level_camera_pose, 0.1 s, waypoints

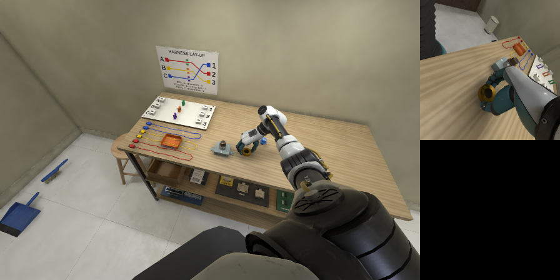R 190 695 532, -1 100 -1, -99 -1 -12, 41, tips 15 18 125, 24 74 126, 6 73 126, -10 43 56, -22 41 51. Base. Head -31 48. Camera 713, 0 75 66, 100 0 0
R548674383499600499401499488041t500500500i500500500m500500500r500500500l500500500 B500500500 E500500

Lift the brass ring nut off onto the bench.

R548674383499600500401499488028t500499500i500501500m501501500l501499501 E505501
